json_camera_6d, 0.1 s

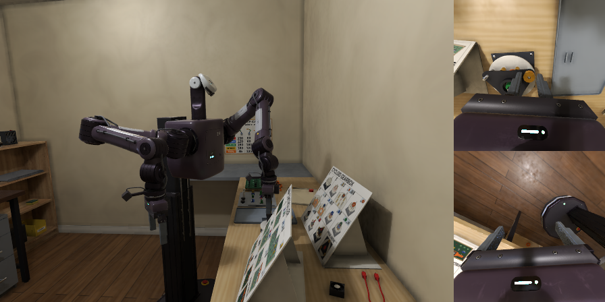R -230 273 901, 3 99 15, -51 -12 85, 110. L 185 258 1190, 3 99 15, 25 -15 96, 31. Base. Camera 545, -3 -99 -15
{"right": {"position": [-0.230, 0.273, 0.901], "rotation": [-0.860, 0.107, -0.498, -0.509, -0.117, 0.853], "gripper": 0.110}, "left": {"position": [0.185, 0.258, 1.190], "rotation": [-0.968, -0.005, 0.249, 0.247, -0.155, 0.957], "gripper": 0.031}, "base": [0.000, 0.000, 0.000]}

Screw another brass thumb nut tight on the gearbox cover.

{"right": {"position": [-0.230, 0.273, 0.901], "rotation": [-0.860, 0.106, -0.499, -0.509, -0.116, 0.853], "gripper": 0.110}, "left": {"position": [0.185, 0.258, 1.190], "rotation": [-0.988, 0.010, 0.151, 0.148, -0.155, 0.977], "gripper": 0.031}, "base": [0.000, 0.000, 0.000]}
